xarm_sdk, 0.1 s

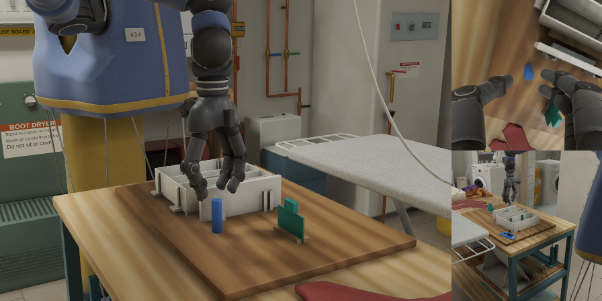R 824 -381 118, 0 1 -100, 0 100 1, 45, tips 0 -35 177, 15 33 178, -15 33 178. Camera 1494 -1053 429, -67 70 -25, 73 69 -1
arm.set_servo_cartesian([823.7, -381.2, 117.9, 179.7, 0.2, -180.0])
arm.set_gripper_position(251)
arm.move_thumb(0.0, -34.6, 176.9)
arm.move_index(15.2, 32.8, 178.0)
arm.move_middle(-15.2, 32.8, 178.0)

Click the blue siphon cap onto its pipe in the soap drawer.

arm.set_servo_cartesian([823.7, -382.0, 115.2, 179.6, 0.2, -180.0])
arm.set_gripper_position(242)
arm.move_thumb(0.0, -32.6, 176.9)
arm.move_index(15.2, 32.5, 178.4)
arm.move_middle(-15.2, 32.5, 178.4)
